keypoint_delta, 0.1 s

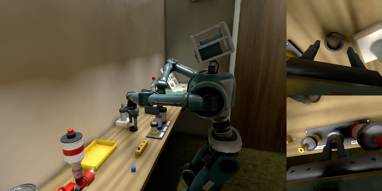R 82 476 1194, -16 99 5, 31 0 95, 15. L -99 554 1203, 0 100 0, -45 0 90, 78. Base. Camera 606, -1 28 96, 100 5 0

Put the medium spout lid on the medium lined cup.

R497515501507501509502501494 L498501501502501499501500499 B500500500
